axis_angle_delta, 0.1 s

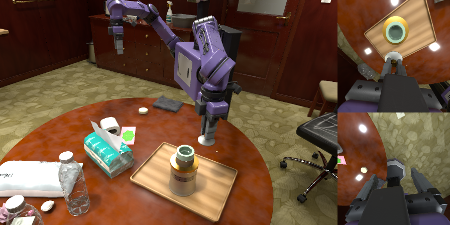R 478 -102 272, 0 0 -100, 0 -100 0, 94. L 320 647 209, -1 0 -100, 0 -100 0, 17. Base. Camera 629 1133 614, -30 -80 -51, -95 32 4

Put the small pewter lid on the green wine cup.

right position: 0.0 0.0 0.0
left position: 5.4 0.7 2.4; rotation: -0.25 -0.97 -0.04 0.4; gripper: 0.0
base: 0.0 0.0 0.0
